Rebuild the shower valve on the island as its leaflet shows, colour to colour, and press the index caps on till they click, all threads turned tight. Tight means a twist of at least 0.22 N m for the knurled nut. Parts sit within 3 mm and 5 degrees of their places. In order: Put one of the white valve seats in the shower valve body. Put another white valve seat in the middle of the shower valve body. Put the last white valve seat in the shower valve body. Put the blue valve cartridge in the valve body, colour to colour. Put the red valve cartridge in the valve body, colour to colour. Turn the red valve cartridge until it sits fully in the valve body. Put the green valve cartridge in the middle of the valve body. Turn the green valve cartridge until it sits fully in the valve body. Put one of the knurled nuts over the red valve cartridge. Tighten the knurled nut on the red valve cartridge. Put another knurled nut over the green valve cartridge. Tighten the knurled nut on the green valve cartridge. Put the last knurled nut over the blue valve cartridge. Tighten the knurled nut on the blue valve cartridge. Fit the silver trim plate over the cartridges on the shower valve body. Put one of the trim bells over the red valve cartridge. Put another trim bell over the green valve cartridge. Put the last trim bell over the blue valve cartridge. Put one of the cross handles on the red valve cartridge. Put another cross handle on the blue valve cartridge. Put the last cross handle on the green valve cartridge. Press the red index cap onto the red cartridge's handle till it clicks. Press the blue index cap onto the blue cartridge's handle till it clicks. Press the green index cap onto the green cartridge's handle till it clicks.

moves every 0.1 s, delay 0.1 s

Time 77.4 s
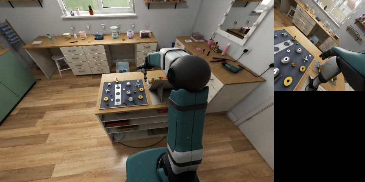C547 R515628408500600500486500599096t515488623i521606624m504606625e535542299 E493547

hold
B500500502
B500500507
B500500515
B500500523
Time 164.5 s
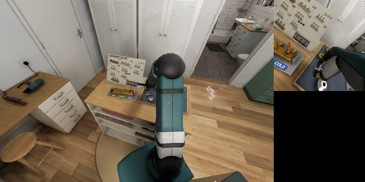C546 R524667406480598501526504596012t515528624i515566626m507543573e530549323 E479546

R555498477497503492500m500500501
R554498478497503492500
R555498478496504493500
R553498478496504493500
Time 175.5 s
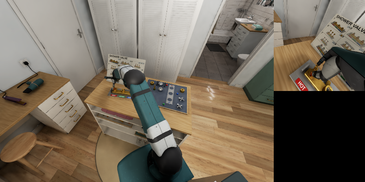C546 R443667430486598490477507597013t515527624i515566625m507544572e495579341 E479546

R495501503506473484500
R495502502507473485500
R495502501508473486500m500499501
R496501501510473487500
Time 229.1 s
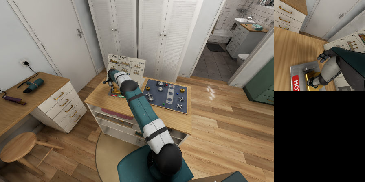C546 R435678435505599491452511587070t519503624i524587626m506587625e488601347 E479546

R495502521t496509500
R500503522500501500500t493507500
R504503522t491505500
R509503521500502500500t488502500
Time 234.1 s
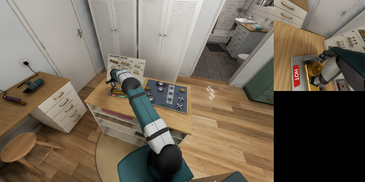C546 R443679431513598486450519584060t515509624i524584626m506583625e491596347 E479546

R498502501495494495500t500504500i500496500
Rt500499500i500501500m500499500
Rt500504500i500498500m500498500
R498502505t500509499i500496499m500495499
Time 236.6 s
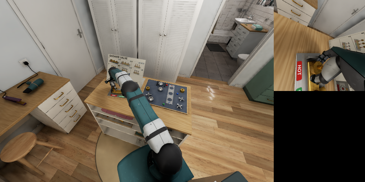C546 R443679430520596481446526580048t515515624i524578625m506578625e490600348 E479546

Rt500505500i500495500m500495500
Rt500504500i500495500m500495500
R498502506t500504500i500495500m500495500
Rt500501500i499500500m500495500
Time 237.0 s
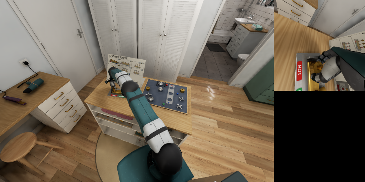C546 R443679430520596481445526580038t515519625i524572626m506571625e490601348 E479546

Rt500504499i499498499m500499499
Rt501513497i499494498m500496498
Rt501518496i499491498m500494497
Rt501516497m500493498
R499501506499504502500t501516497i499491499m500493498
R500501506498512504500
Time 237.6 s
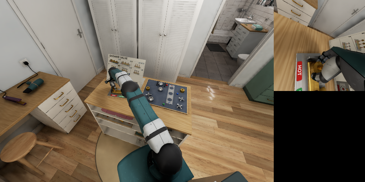C546 R443679430519596481446526580035t515521624i524571625m506570625e490600348 E479546

R500501507496518506500t502518496m500492498
R501501507496521507500t503521495i499490498m500491498
R502502506497521508500t504523494i499489497m500490497
R502501506497521508500
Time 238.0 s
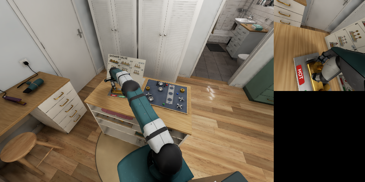C546 R443679430504597474467526591035t513521624i524570625m506570625e491598348 E479546

R502502506497520508500
R502502505498520508500
R501502505499520509500t507524494i498491498
R502502504499520510500
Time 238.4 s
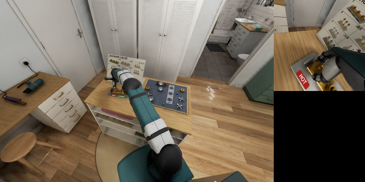C546 R443679431481595474495526597033t510521624i524569625m507570624e493593347 E479546

R502502504500520510500t510524494i498492498
R502503504501520511500
R502503503502519512500t512524494m499490497
R502503503502518512500
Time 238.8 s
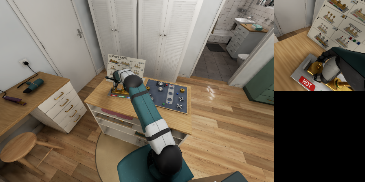C546 R444679431461591483517525595033t509521624i524569625m507570625e494586345 E479546

R501503503502515511500t514524494
hold
hold
hold
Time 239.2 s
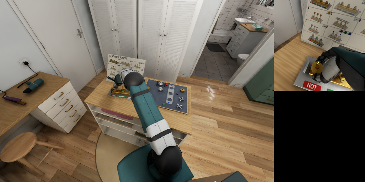C546 R444679430449586493529525592034t511521624i524568625m506570625e495583344 E479546

R499503504t507514498i499496499m499494499
Rt500501500i500499500m500499500
Rt500498500i500502500m500502500
R499503504499499499500t500497500i500504500m500504500
R498502504498492494500t502494500i500510500m500509500
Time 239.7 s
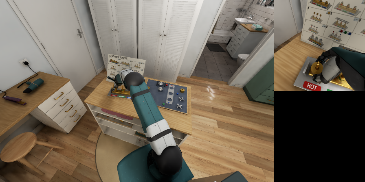C546 R444679431449586492529525592039t510518624i524570625m506572625e495583344 E479546

R497501505496484488500t504494500
R496501506496479486500t504497500m500504500
R496501505498478487500t503500500
R496501505499478488500
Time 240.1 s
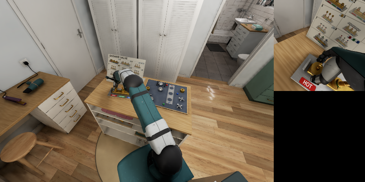C546 R444679431471593477507526596051t514513624i524579625m506579625e494590346 E479546

R496501505500477489500
R495502505501476489500
R495502504501476490500
R496501504502477491500
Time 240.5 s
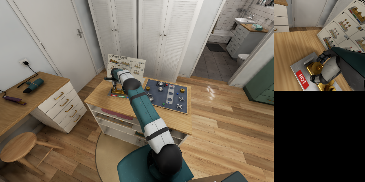C546 R443679430496596473476526594050t515514624i524579625m506579625e492597348 E479546

R496501504503477491500
R495502503503476492500
R495502504503477492500
R496502504502486495500
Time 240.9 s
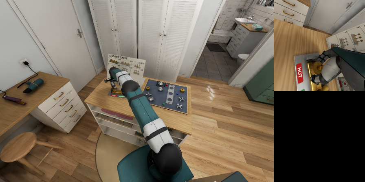C546 R443679430517596480448526582050t515514624i524579625m506579625e490600348 E479546

R498502505
hold
Ri500502500
Rt501506500i500496500m500496500
hold
Ri500496500m500496500
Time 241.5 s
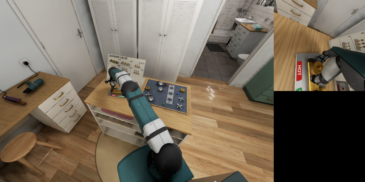C546 R443679430519596481446526580046t515516624i524577625m506577625e490600347 E479546

Rt500504500i500496500m500496500
Rt500504500i500496500m500496500
Rt500499500m500496500
Ri500501500m500496500
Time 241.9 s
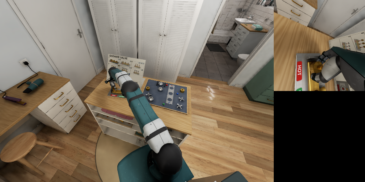C546 R443679430519596481446526580039t515519624i524573625m506571625e490600347 E479546

Rt500501500i500501500m500501500
Rt500510498i499496499m500497499
Rt501518497i499492499m500494498
R498502506500501501500t501511498i499495499m500495499
R499502506498508503500t501512498i500494499m500495499
R500502507496516505500t501515497i499494499m500494498
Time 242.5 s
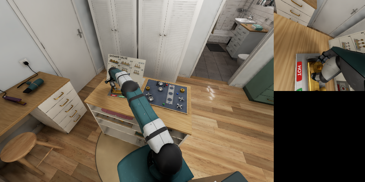C546 R443679430515597478452526584035t514521624i524572625m506571625e490600348 E479546

R500502507496519507500t502517496i499492499m500493498
R501502506497520507500t504520495m499492497
R501502506497520508500t506522494i499491498m499491497
R501502506498520508500t508523494m500490497
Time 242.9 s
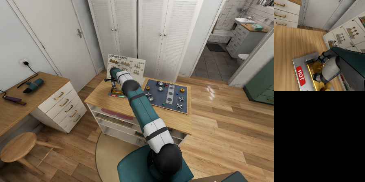C546 R443679430499596473473526593034t510522624i524571625m506570624e491597348 E479546

R501502506498520508500
R501502505498520508500t512523494
R502502505499520509500
R502502505500518509500t516522495i498492498m499490497
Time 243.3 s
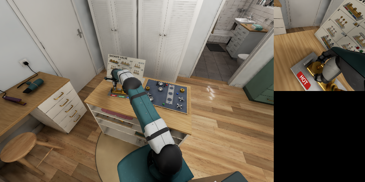C546 R443679430477594475500526597032t507523623i524570625m507570625e493592347 E479546

R501502505500512506500
R498502505t517522495
hold
R497502505t519523494i498491498m499491497
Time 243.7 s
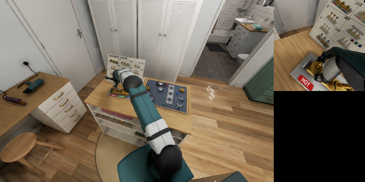C546 R444679430472593477506526596032t508523623i524570625m506570625e493590346 E479546

Rt513518497i499493499m499493498
R497503505t503506499i500498499m500498499
Rt497500499i500501500m501501500
R498503505t498498499i500504500m501504500
R498502505499498499500t500496500i500506501m500505501
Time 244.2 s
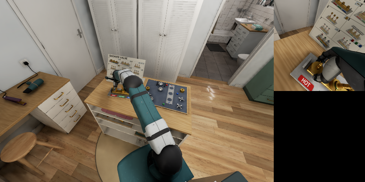C546 R444679431471593477506526596037t506520623i524571625m506571624e494590346 E479546

R497501504499490495500t505493501i500508501m500509501
R497501505500481491500t508493501
R496501505501476489500t507497501m500504500
R496502504501475489500
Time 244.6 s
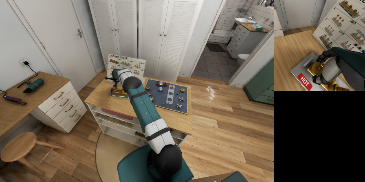C546 R444679431485595473490526596051t512513624i524578626m506579625e492595347 E479546

R495502504502475490500
R495502504503475491500
R495502504503476491500
R495501504503477492500
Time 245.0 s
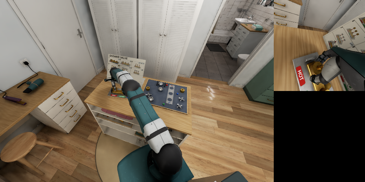C546 R443679430510597476458526587051t515514624i524579626m506579625e491600348 E479546

R496502504502486495500
R498502505501495499500
Ri500501500
hold
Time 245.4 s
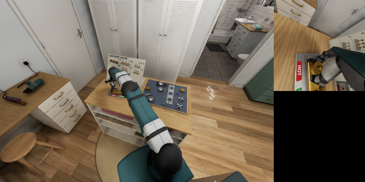C546 R443679430519596482445526580050t515514624i524578626m506579625e490600347 E479546

Ri500502499
hold
Ri501502500
Ri501502500
hold
Ri501502500
hold
Ri501503501
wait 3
Ri500503500
hold
Rt500505500i500496500m500496500
Ri500495500m500495500
Rt500505500i500495500
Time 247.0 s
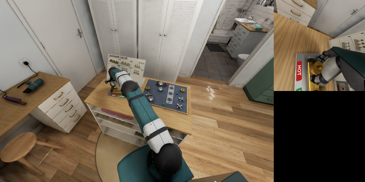C546 R443679430519596482446526580045t515517624i524576626m506576625e490600347 E479546

Rt500504500i500494500m500495500
Rt500504500i500494500m500496500
Rt500504500i500494500m500495500
Rt500499500i500499500m500496501
